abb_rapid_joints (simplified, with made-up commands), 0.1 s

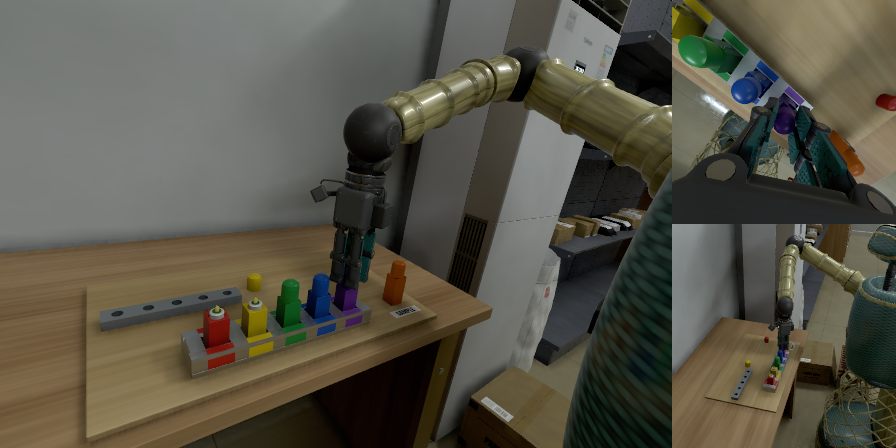R joints 115 23 70 124 -76 -70 -104, 522 60 106, 1 0 -100, 32 -95 0, 24. Torso joints 504. Camera 162 448 355, 69 -65 -30, -65 -75 13
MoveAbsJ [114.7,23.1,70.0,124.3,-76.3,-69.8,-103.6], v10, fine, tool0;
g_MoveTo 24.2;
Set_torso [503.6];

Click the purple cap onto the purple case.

MoveAbsJ [114.6,23.1,69.9,124.3,-76.4,-69.7,-103.7], v10, fine, tool0;
g_MoveTo 38.4;
